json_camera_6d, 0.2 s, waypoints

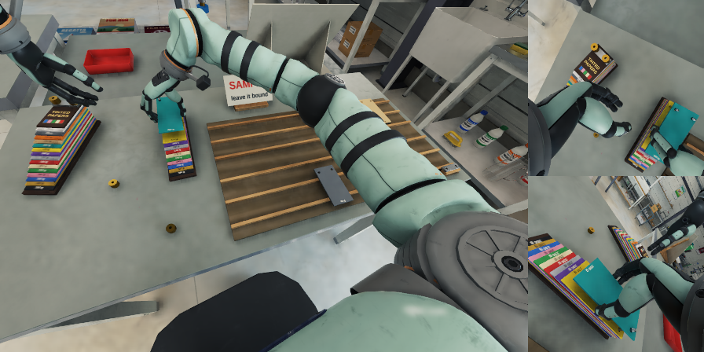R -250 -159 493, -13 48 87, -93 25 -27, 54, tips 15 4 104, 19 71 106, 3 70 106. L -370 -179 408, 64 29 71, 76 -32 -56, 30, tips 13 -18 104, 20 -60 106, 5 -61 105. Base. Head -26 46. Camera 428, 9 -54 -84
{"right": {"position": [-0.250, -0.159, 0.493], "rotation": [0.348, 0.842, -0.412, -0.929, 0.251, -0.271], "gripper": 0.054, "thumb": [0.015, 0.004, 0.104], "index": [0.019, 0.071, 0.106], "middle": [0.003, 0.070, 0.106]}, "left": {"position": [-0.370, -0.179, 0.408], "rotation": [-0.061, -0.901, 0.430, 0.762, -0.320, -0.562], "gripper": 0.030, "thumb": [0.013, -0.018, 0.104], "index": [0.020, -0.060, 0.106], "middle": [0.005, -0.061, 0.105]}, "base": [0.000, 0.000, 0.000], "head": [-0.449, 0.801]}

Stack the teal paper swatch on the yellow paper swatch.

{"right": {"position": [-0.251, -0.154, 0.501], "rotation": [0.348, 0.842, -0.413, -0.929, 0.251, -0.271], "gripper": 0.039, "thumb": [0.015, 0.014, 0.104], "index": [0.019, 0.065, 0.106], "middle": [0.003, 0.065, 0.105]}, "left": {"position": [-0.370, -0.179, 0.409], "rotation": [-0.061, -0.901, 0.430, 0.763, -0.320, -0.562], "gripper": 0.030, "thumb": [0.013, -0.017, 0.105], "index": [0.020, -0.061, 0.106], "middle": [0.005, -0.061, 0.105]}, "base": [0.000, 0.000, 0.000], "head": [-0.449, 0.801]}
